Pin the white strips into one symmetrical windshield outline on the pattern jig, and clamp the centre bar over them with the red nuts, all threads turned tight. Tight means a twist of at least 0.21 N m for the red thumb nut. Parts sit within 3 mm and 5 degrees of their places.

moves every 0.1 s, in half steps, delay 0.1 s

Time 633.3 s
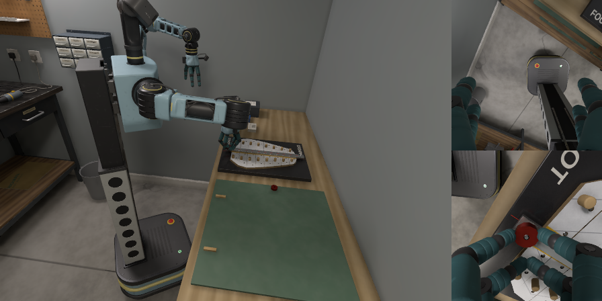C532 R514653506503600492592500539021t518482630i519518630m481506626r481494627e512579436 L463594577500600500538500408112t519566631i519434631m481434631r481566631e392531606

R476498500500648500500i500478491e499508497
R478498505500648500500t500514495e499508497
R481500509500648500500e499508497
R484500512500650500500
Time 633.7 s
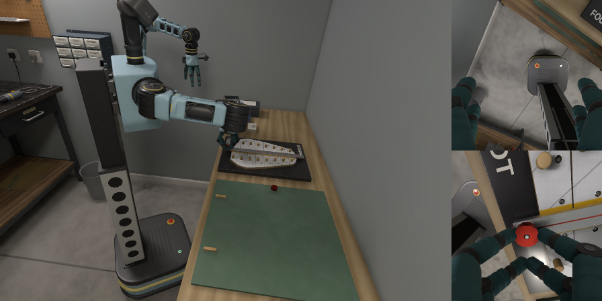C532 R510653506495600493584500446021t519482630i519519630m481506626r481494627e512581436 L463594577500600500538500408112t519566631i519434631m481434631r481566631e392531606

R486500516500650500500
R490498517500650500500
R494500519500648500500
R498500519500648500500
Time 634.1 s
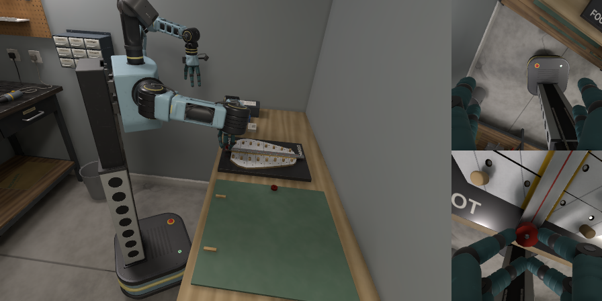C532 R508653510491600499512500401020t518482630i519519630m481506626r481494627e511584435 L463594577500600500538500408112t519566631i519434631m481434631r481566631e392531606

R503500519500648500500
R508500517500648500500e499504497
R511500514500650500500
R515498511500650500500
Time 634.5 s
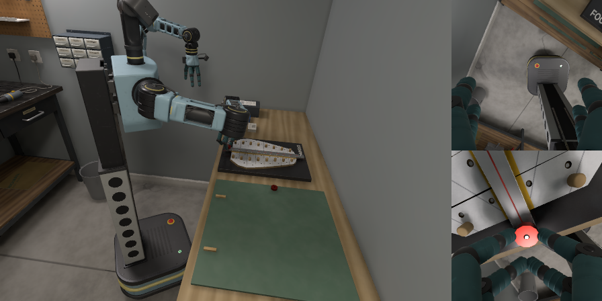C532 R509653513493600505432500427020t518482630i519518630m481506626r481494627e511585435 L463594577500600500538500408112t519566631i519434631m481434631r481566631e392531606

R516498507500650500500
R518500504500648500500
R518500499500648500500
R518500495501648498500
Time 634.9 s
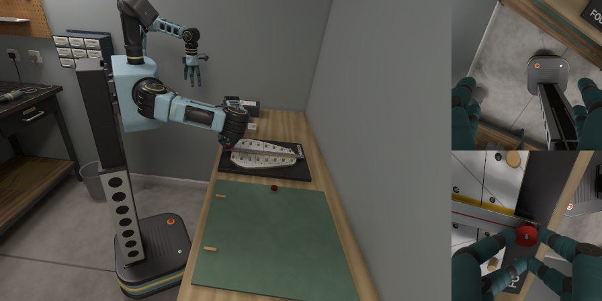C532 R512653514499600508400499495020t518482630i519518630m481506626r481494627e511586434 L463594577500600500538500408112t519566631i519434631m481434631r481566631e392531606

R516500489501650498500e499506502
R515500487500646500500
R510498487500624500500
R507500490500596500500
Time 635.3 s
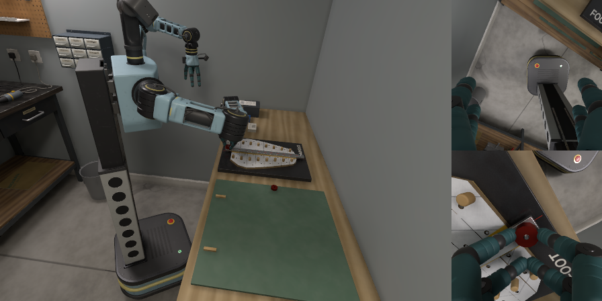C532 R516653513506600506432500573020t518482630i519518630m481506626r481494627e510587434 L463594577500600500538500408112t519566631i519434631m481434631r481566631e392531606

R503498493500558500500
hold
hold
hold
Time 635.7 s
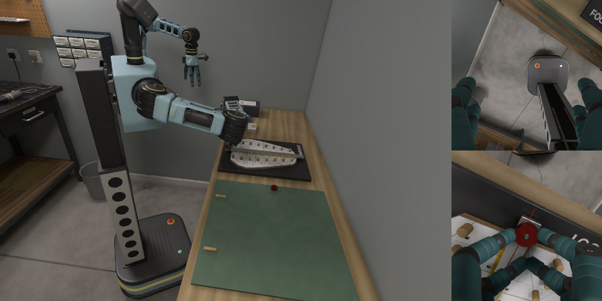C532 R517653511508600503469500595020t518482630i519518630m481506626r481494627e510589434 L463594577500600500538500408112t519566631i519434631m481434631r481566631e392531606

hold
Rt500507498i500488496m500495498r500505498
R498496499t500499500i500499500m500499500r500499500
Rt500498500i500502500m500502500r500498500
Rt500496500i500504500m500504500r500496500
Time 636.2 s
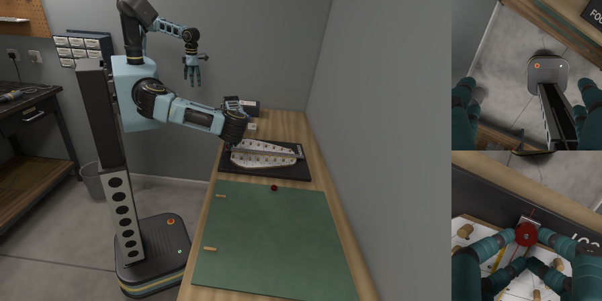C532 R517653512508600503469500595024t518480631i519520631m481507627r481493627e510589434 L463594577500600500538500408112t519566631i519434631m481434631r481566631e392531606

Rt500490500i500511500m500515502r500485502
Rt500482500i500517500m500523503r500477503
R498490499t500488500i500512500m500522503r500478503
R498482499t500494500m500516502r500484502
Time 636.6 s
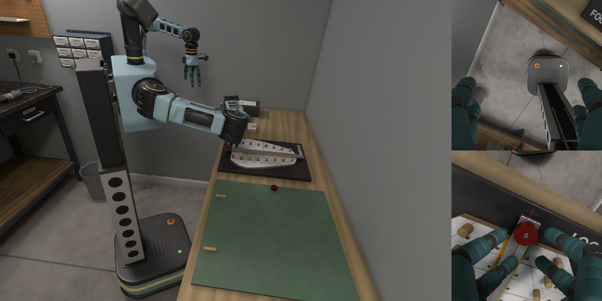C532 R517653512508600503469500595048t518467631i519531631m481522629r481478629e510589434 L463594577500600500538500408112t519566631i519434631m481434631r481566631e392531606

R498470499m500509501r500491501
R499462497i500501500m500505501
R499456497
R499454497r500498500
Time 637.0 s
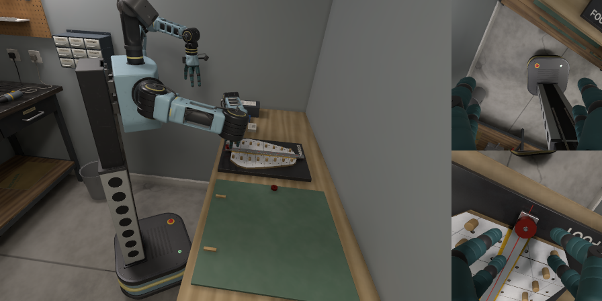C532 R517647511508600503469500595054t518464631i519535631m481534631r481466631e511586433 L463594577500600500538500408112t519566631i519434631m481434631r481566631e392531606

R498452499m500501500
R498454499
R498468499
hold
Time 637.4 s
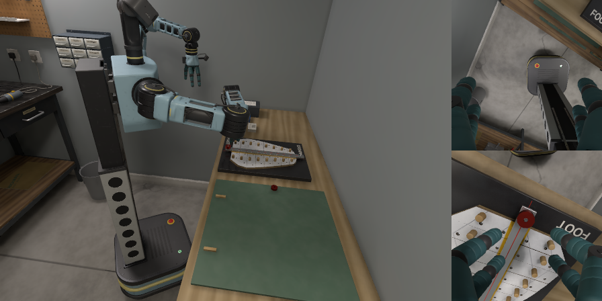C532 R516640512508600503469499595054t518464631i519535631m481535631r481465631e511583433 L463594577500600500538500408112t519566631i519434631m481434631r481566631e392531606

R499494497
hold
hold
B500499503
B498497510
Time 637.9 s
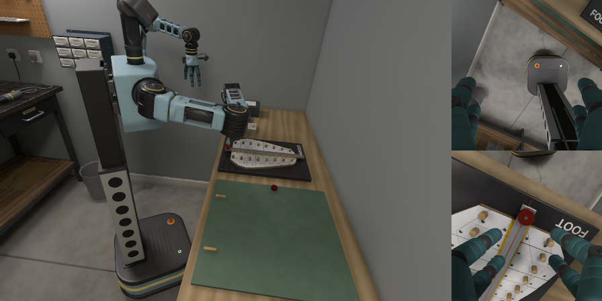C532 R517639512508600503469500595054t518464631i519535631m481535631r481465631e511583433 L463594577500600500538500408112t519566631i519434631m481434631r481566631e392531606

B496493521
B495489533
R497498497 B493485544
B491482553
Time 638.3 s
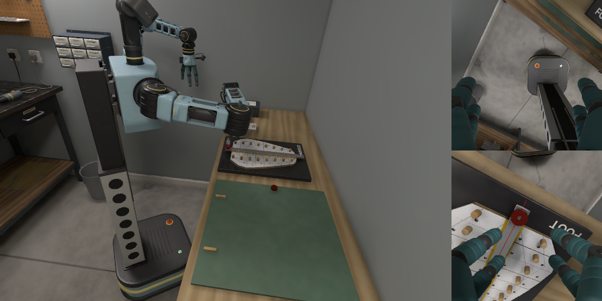C532 R515639515507600503464500593054t518464631i519535631m481535631r481465631e514583436 L457595578500600500543500410112t519566631i519434631m481434631r481566631e385531602

B490479562
B490477569
B489475575
B488473578
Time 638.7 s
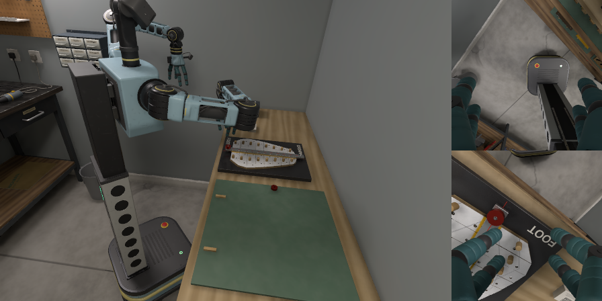C532 R508639526507600505446500584054t518464631i519535631m481535631r481465631e524583451 L439594575500600500561500421112t519566631i519434631m481434631r481566631e361531582

B488473580
B488473581
B489473580
B489474576
